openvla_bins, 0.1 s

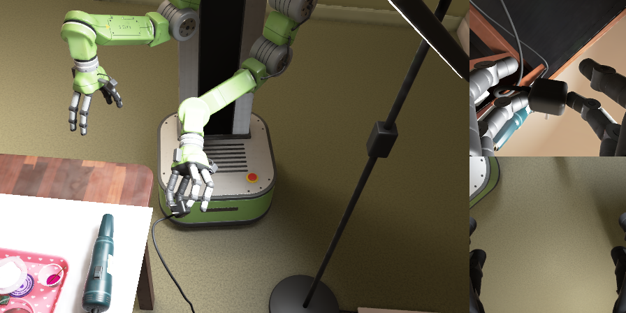R -381 -116 1345, -2 77 64, -48 56 -68, 126, tips 18 -74 147, 18 74 147, -18 74 147, -18 -74 147. L -113 119 1145, -3 92 -40, 72 -26 -64, 56, tips 18 36 147, 18 -36 147, -18 -25 145, -18 25 146. Camera 1712, 7 -64 -77

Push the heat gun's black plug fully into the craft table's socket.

128 128 128 128 128 128 255 128 128 128 128 128 128 128 128 128 128 128 128 129 133 131 123 148 124 113 128 128 128 128 128 128 128 128 128 128 128 128
